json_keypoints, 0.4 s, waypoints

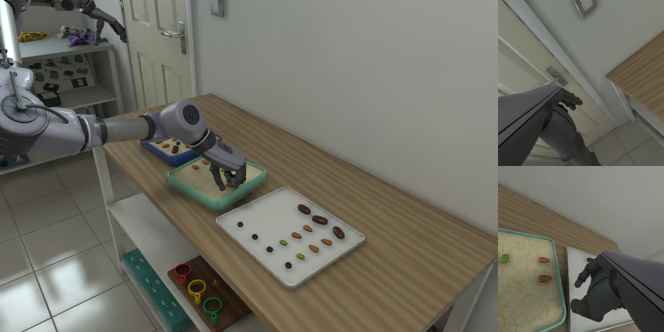R 380 -531 82, 0 1 -100, 87 -48 0, 10, tips 15 29 124, 22 64 126, 5 43 74, -11 40 66, -27 37 59. L 454 443 250, 0 0 -100, -100 0 0, 96, tips 15 12 123, 26 -105 124, 5 -106 125, -16 -106 122, -40 -102 103. Base. Camera -67 -1195 613, 52 68 -51, 80 -60 1
{"right": {"points": [379.6, -531.6, 202.0, 366.8, -523.8, 82.0, 392.9, -538.2, 82.0], "thumb": [14.5, 28.8, 124.3], "index": [21.9, 63.9, 125.7], "middle": [5.0, 43.3, 73.8], "ring": [-11.3, 40.0, 65.8], "little": [-27.0, 37.4, 59.1]}, "left": {"points": [453.7, 443.1, 370.4, 395.7, 442.9, 250.4, 511.7, 442.7, 250.4], "thumb": [15.0, 12.0, 123.1], "index": [25.9, -105.4, 124.4], "middle": [5.0, -106.2, 125.3], "ring": [-16.1, -106.3, 121.7], "little": [-39.7, -102.0, 103.2]}, "base": [0.0, 0.0, 0.000]}

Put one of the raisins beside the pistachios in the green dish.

{"right": {"points": [359.9, -604.5, 179.9, 349.0, -595.3, 59.8, 371.5, -614.4, 59.9], "thumb": [14.6, 28.6, 124.3], "index": [21.7, 64.7, 125.7], "middle": [5.0, 43.3, 73.9], "ring": [-11.3, 40.0, 65.9], "little": [-27.0, 37.4, 59.2]}, "left": {"points": [453.9, 443.1, 370.7, 395.9, 443.1, 250.7, 511.9, 442.9, 250.7]}}
